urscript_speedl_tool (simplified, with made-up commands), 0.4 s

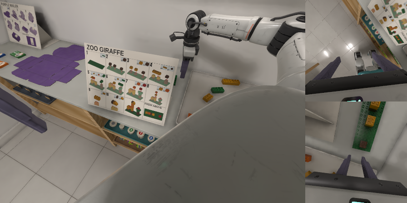R 173 418 540, 0 100 1, 17 -1 99, 42. L -277 205 61, 0 100 0, 80 0 60, 128. Base. Head -37 52. Camera 500, 0 78 62, 100 0 0

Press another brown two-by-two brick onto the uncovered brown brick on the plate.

right: speedl(in_tool([-0.223, -0.080, 0.006, 0.00, 0.01, -0.14]), a=5)
right: rq_move(165)
left: speedl(in_tool([0.000, 0.000, 0.000, 0.00, 0.00, 0.00]), a=5)
left: rq_move(0)
set_base([0.000, 0.000, 0.000])
set_head([0.00, 0.00])
